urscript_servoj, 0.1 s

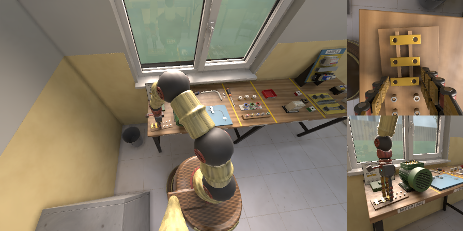R joints -28 30 32 92 0 26 111, 518 255 34, -1 -1 -100, 99 12 -1, 55. Torso joints 254. Camera 46 188 950, 51 -6 -86, -11 -99 0
servoj([-0.4807, 0.5207, 0.5628, 1.6019, -0.0002, 0.4605, 1.9292])
rq_move(149)
set_torso([0.254])

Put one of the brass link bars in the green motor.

servoj([-0.4807, 0.5198, 0.5630, 1.6026, -0.0002, 0.4597, 1.9293])
rq_move(176)
